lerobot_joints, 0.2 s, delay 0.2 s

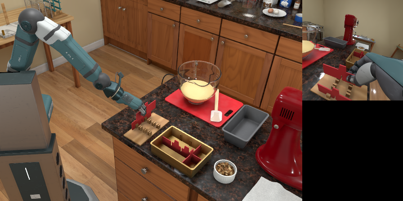R joints 105 16 124 -10 41, -51 -543 1029, 30 -41 -86, -72 -69 7, 0, tips 15 40 124, 22 53 125, 4 54 125. Torso joints 642. Base. Camera -1150 -476 1915, 80 -8 -60, -9 -100 1
{"j1.pos": 105.0, "j2.pos": 16.0, "j3.pos": 124.0, "j4.pos": -9.7, "j5.pos": 40.8, "grip.pos": 0, "thumb_x.pos": 15.2, "thumb_y.pos": 39.7, "thumb_z.pos": 124.2, "index_x.pos": 21.7, "index_y.pos": 53.4, "index_z.pos": 125.3, "middle_x.pos": 3.8, "middle_y.pos": 54.4, "middle_z.pos": 125.1, "t1.pos": 641.5, "forward.pos": 0.0, "left.pos": 0.0, "turn_left.pos": 0.0}

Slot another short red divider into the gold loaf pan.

{"j1.pos": 104.7, "j2.pos": 23.8, "j3.pos": 109.0, "j4.pos": -2.4, "j5.pos": 41.0, "grip.pos": 0, "thumb_x.pos": 16.1, "thumb_y.pos": 47.2, "thumb_z.pos": 121.4, "index_x.pos": 20.6, "index_y.pos": 47.5, "index_z.pos": 123.1, "middle_x.pos": 4.0, "middle_y.pos": 51.8, "middle_z.pos": 123.7, "t1.pos": 641.5, "forward.pos": 0.1, "left.pos": 0.0, "turn_left.pos": 0.0}
